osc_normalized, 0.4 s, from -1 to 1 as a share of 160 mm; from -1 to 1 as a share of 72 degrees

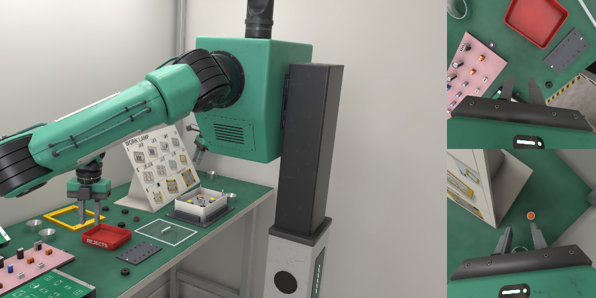R 610 -604 86, 21 22 -95, 78 -62 3, 38. L 425 247 131, 0 0 -100, -87 -49 0, 29. Base. Camera -411 1011 635, 46 -85 -24, -87 -49 6

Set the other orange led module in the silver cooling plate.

[0.190, -0.028, -0.155, 0.050, -0.012, -0.071, 0.30, 0.004, 0.000, -0.002, 0.000, 0.000, 0.000, 0.47, 0.000, -0.001, -0.001]
